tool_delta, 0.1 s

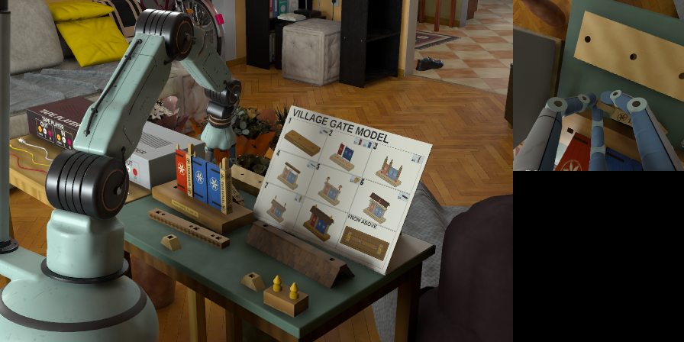R -121 753 1836, -11 97 20, 51 23 -83, 10, tips 0 -13 146, 12 6 146, -12 5 146. Base. Camera 812, 0 38 92, 100 1 0

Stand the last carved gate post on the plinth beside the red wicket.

R501505457484501501490i497499499m502500499 B500500500
